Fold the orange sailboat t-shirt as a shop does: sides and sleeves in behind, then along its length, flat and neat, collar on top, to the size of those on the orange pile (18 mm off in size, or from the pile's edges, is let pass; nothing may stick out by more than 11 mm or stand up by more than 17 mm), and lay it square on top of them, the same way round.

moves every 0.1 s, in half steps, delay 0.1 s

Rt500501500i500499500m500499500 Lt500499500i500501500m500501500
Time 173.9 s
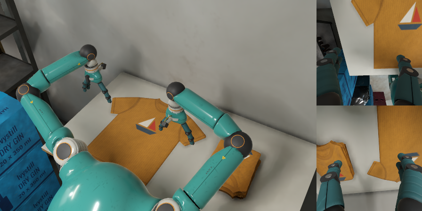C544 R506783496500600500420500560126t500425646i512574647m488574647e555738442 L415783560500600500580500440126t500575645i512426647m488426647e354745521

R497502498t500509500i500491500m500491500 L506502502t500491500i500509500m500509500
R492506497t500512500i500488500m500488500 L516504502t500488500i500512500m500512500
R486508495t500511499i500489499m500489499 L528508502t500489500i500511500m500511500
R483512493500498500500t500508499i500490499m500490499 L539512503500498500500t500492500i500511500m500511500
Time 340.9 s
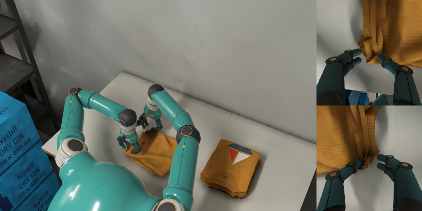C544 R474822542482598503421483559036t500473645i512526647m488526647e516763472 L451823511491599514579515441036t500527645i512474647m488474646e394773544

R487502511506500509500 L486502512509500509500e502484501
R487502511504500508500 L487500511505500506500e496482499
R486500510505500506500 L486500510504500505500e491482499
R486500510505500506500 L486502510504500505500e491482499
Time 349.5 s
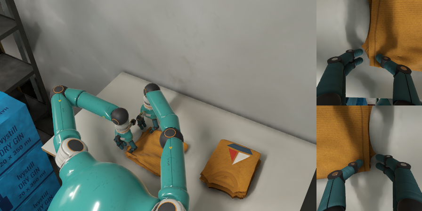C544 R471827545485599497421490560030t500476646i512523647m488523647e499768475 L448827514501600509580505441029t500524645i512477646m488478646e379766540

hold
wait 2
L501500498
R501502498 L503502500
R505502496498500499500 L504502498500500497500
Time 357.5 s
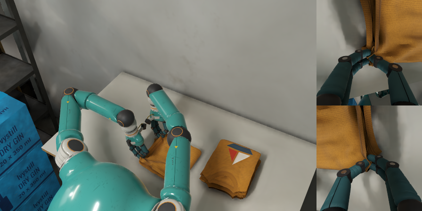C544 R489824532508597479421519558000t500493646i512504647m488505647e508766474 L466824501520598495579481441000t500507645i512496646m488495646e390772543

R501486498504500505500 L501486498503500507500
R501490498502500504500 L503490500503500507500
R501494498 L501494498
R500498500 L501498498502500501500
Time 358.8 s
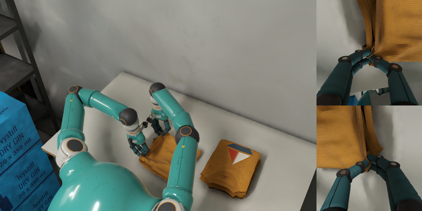C544 R489821532504598483420514559000t500493645i512505646m488507646e515764473 L466821501515599498580486441000t500507645i512496646m488495646e395771544

R496500502t500470501i500530501m500528501 L500492500
R496500502t500484500i500517500m500516500 L501492498
R495500504498500499500t500495500i500506500m500507500 L501492498
R495500504500500497500 L503492500
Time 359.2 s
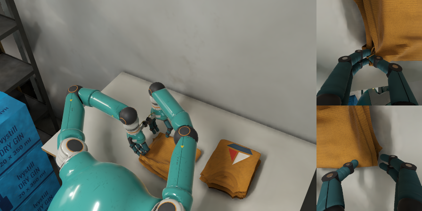C544 R488821532504598483420514559051t500465645i512534646m488533646e513764473 L466819501515599498580486441000t500507645i512496646m488495646e395770544

R492502504501500496500i500499500 L502492501
R492504504501500496500 L501492498
R494504505501500496500 L501490498
R497504505501500496500 L501490498
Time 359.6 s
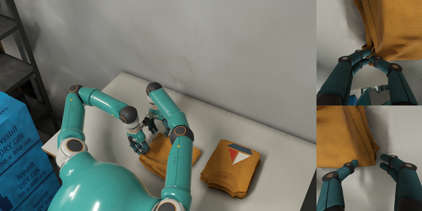C544 R487822534507598483421516559050t500466645i512533646m488533646e509764474 L466817500515599498580486441000t500507645i512496646m488495646e396769544

R496506502501500496500 L503492500
R497508500501498496500 L504494498
R500508500500498493500 L502492497
R500510500500500493500 L501492498
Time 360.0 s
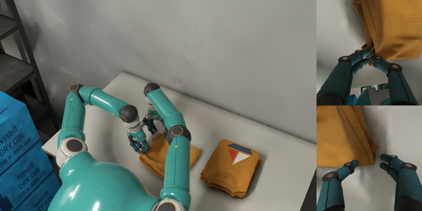C544 R487823534511598483421519558050t500466645i512533646m488533646e506765474 L467815500515599498580486441000t500507645i512496646m488495646e397768544

R498510499500500493500 L501494498
R498512499499498492500 L501494498
R500510500500498493500 L503494500
R500508500500500493500 L503496500
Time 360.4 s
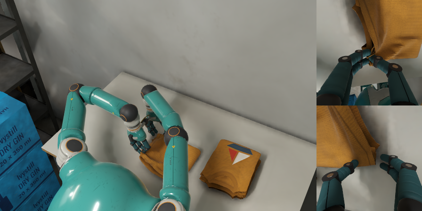C544 R486825534517597483422524558050t500466645i512533646m488533646e504766474 L467814500515599498580486441000t500507645i512496646m488495646e398767544

R500508500 L501496498
R500506500500500497500
R500502500
hold
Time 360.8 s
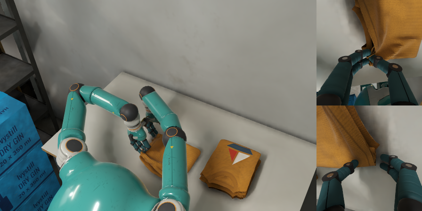C544 R487827534519597483423526558050t500466645i512533646m488533646e502767474 L468813500515599498580486441000t500507645i512496646m488495646e398767544

R500500500
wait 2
R498498499
R496498499
R494496498498500499500
R491496496
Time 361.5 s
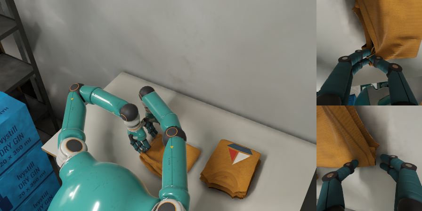C544 R486826534519597483423526558050t500466645i512533646m488533646e502766474 L468813500515599498580486441000t500507645i512496646m488495646e398767544

R489496495498498496500
R489496495
R489500492498500496500
R493502490497502498500
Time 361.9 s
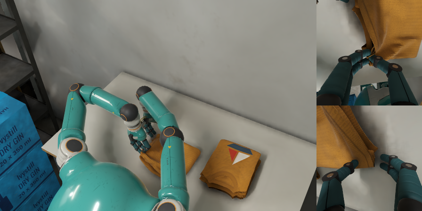C544 R484825533522596482423528557050t500466645i512533646m488533646e500766475 L468813500515599498580486441000t500507645i512496646m488495646e398767544

R494504488497500498500
R494506488498500496500
R497506490498500496500
R499504494497500498500
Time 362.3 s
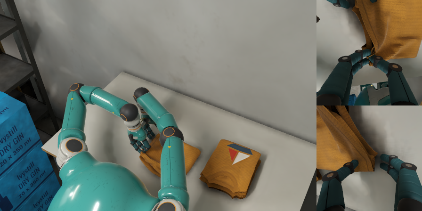C544 R482826530524595480424531557050t500466645i512533646m488533646e500766475 L468813500515599498580486441000t500507645i512496646m488495646e398767544

R503502495497500498500
R509500494498500496500
R513500492498500496500
R514500490497500498500e513492499
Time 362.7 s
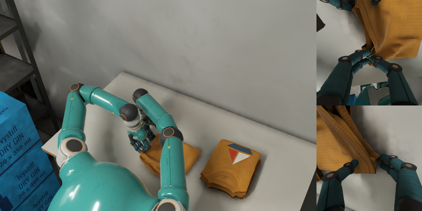C544 R483827529526594478425534556050t500466645i512533646m488533646e500767475 L468813500515599498580486441000t500507645i512496646m488495646e398767544

R514500490497500498500
R513500492
R510500493498500499500
R508498496
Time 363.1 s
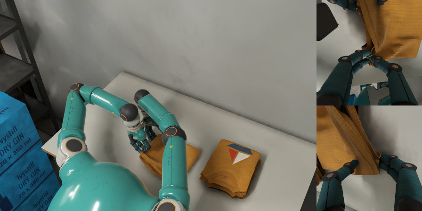C544 R487826527528593476425537555050t500466645i512533646m488533646e504765474 L468813500515599498580486441000t500507645i512496646m488495646e398767544

hold
hold
hold
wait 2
R500502500500500497500t500505500i500495500m500495500
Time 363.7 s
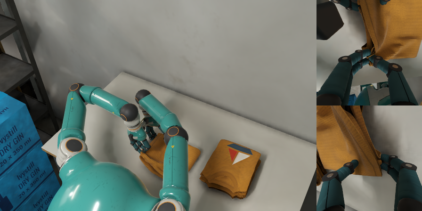C544 R487826526528593476425537555050t500466645i512533646m488533646e504765474 L468813500515599498580486441000t500507645i512496646m488495646e398767544

hold
R498502499500500497500t500505500i500495500m500495500
R498502499t500505500i500495500m500495500
R500504500t500505500i500495500m500495500
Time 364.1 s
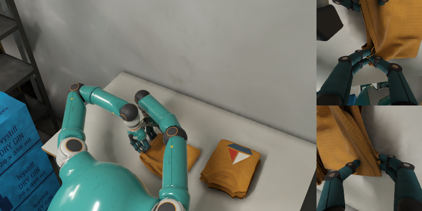C544 R487827526530592475426539555039t500472645i512528646m488528647e503766474 L468813500515599498580486441000t500507645i512496646m488495646e398767544

Rt500505500i500495500m500495500
R500502500498500499500t500505500i500495500m500495500
R499502502t500505500i500495500m500495500
R499502502t500505500i500495500m500495500
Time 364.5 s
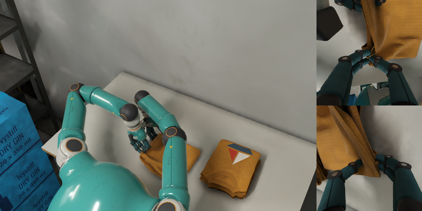C544 R487827526530592475426539555029t500477645i512523646m488523647e503766474 L468813500515599498580486441000t500507645i512496646m488495646e398767544

R500502500t500505500i500495500m500495500
R500504500498500499500t500505500i500495500m500495500
Rt500505500i500495500m500495500
Rt500505500i500495500m500495500 L500500500
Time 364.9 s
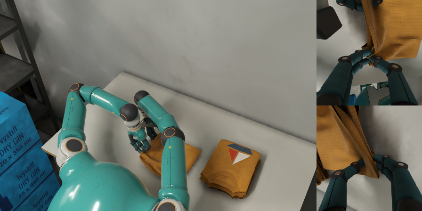C544 R487828526531592474426540554016t500483645i512516647m488516647e501767475 L468813500515599498580486441000t500507645i512496646m488495646e398767544

Rt500505500i500495500m500495500
R500500500500500497500t500505500i500495500m500495500
Rt500505500i500495500m500495500
R497500500t500506500i500495500m500494500
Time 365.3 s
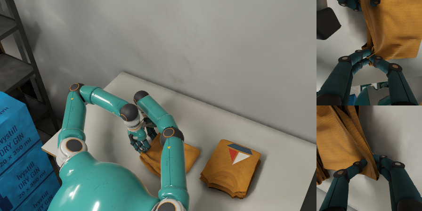C544 R487828526532591474427541554007t500488646i512511647m488512647e500767475 L468813500515599498580486441000t500507645i512496646m488495646e398767544

R498500503t500506500i500495500m500494500
Rt500507499i500494500m500493499
Rt500503498i500493499m500492498
Ri500492499m500491499
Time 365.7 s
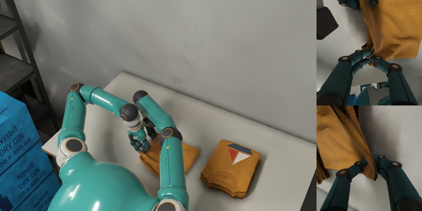C544 R487828527532591474427541554003t500489648i512509648m488509648e499767475 L468813500515599498580486441000t500507645i512496646m488495646e398767544

Rt500506497i500496498m500496498
Rt500518493i500490495m500490495
Rt500529486i500482490m500482490
Rt500535479i500475486m500475486
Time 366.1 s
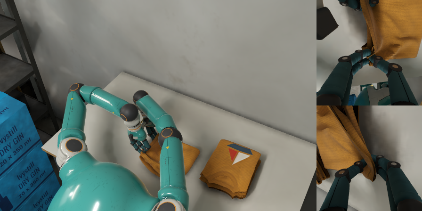C544 R486828527532591474427541554000t500489647i512506647m488507647e499767475 L468813500515599498580486441000t500507645i512496646m488495646e398767544

hold
Rm500476486
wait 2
R500500500499502502500 L500500500500500497500
R500496503
R502492504499502504500 L500498500498500496500
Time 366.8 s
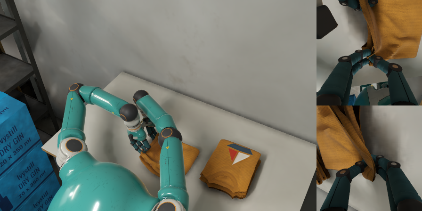C544 R487827527531591473427541555000t500491646i512506647m488506647e498767475 L468813500516599498580485441000t500507645i512496646m488495646e398767544

R504486505500502507500i500476486 L500498500498500496500
R508482506499502509500 L500498500498500496500
R507482505497502510500 L499498502497500493500
R505480503499502509500 L499498502497500493500
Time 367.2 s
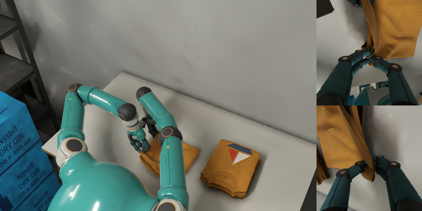C544 R488824528525593472425537555000t500491646i512506647m488506647e499766475 L468813500520598496579481442000t500507645i512496646m488495646e394767544

R505478503499502509500 L500500500496500495500
R507478505500502507500 L500500500498500496500
R507478505501502506500 L498498499499500494500
R505476503501502506500 L498496499497500493500
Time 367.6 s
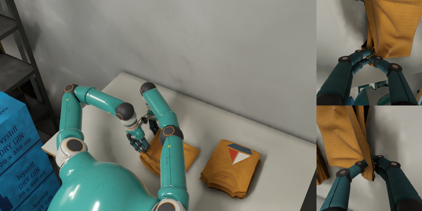C544 R489820529520594471424533556000t500491646i512506647m488506647e500765474 L468813500523597494578478442000t500507645i512496646m488495646e392767543

R504476501501500506500 L500498500496500495500
R504478501501500506500 L501498498498500496500
R506478502501502506500 L501498498498500496500
R503482502 L500498500498500496500
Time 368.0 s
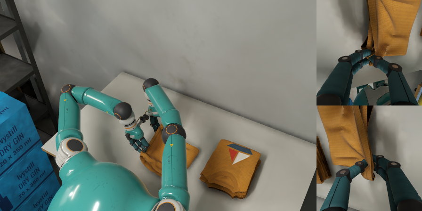C544 R489815529516595472423530557000t500491646i512506647m488506647e502762474 L468812499527596493577474442000t500507645i512496646m488495646e389767543

R503488502500500503500
R502494501 L498500499
hold
hold
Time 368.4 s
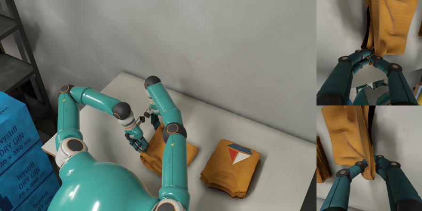C544 R490812529514595472423528557000t500491646i512506647m488506647e503761474 L468812499528596492577472443000t500507645i512496646m488495646e388767543

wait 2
R499500502t500527483i500480488m500480489
R499500502502500501500t500510492i500496495m500496495 L499500502
R496500502t500489498i500514499m500514499 L496502502
R495500504502500504500t500481500i500520500m500520500 L496502502502500501500
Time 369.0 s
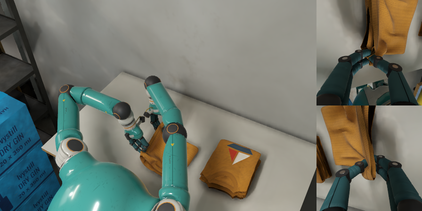C544 R490812529513595473423527558000t500491645i512508646m488508646e503760474 L468812500528596492577472443000t500507645i512496646m488495646e387767542

R493500507502500504500t500479501i500521501m500521501 L495504504
R493502507502500504500t500488501i500512501m500512501 L494506505502500501500
R489504509504500505500i500504500m500504500 L491508506502500504500
R487504511505500506500t500500501 L488508506504500505500
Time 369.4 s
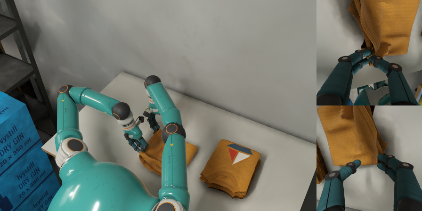C544 R488813531510596475422523558039t500471645i512528647m488528646e502761474 L466813501527596493578475442000t500507645i512496646m488495646e386767542

R486506512507500507500t500501500 L489510509
R485508511507500507500 L489512509502500504500
R485508511505500506500 L490512507504500505500
R485508511505500506500 L491512506
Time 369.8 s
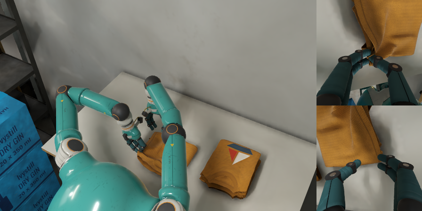C544 R484814534505598479421517559038t500472645i512527646m488527646e501762474 L463816503524597496578478442000t500507645i512496646m488495646e385768542

R486510510504500505500 L491514506502500504500
R489512509504500505500 L493516507502500504500
R489512509 L494516505503500502500
R491512506503500502500 L495512504503500502500
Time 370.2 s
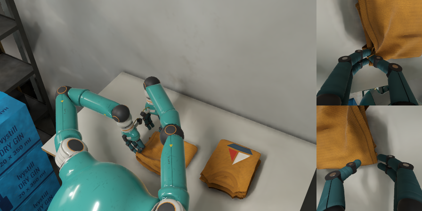C544 R482816536502598482421512559038t500472645i512527646m488527646e500763474 L462819504522598497579481441000t500507645i512496646m488495646e384768542

R492508504503500502500 L496510502
R498506503 L500508500
L500504500
hold
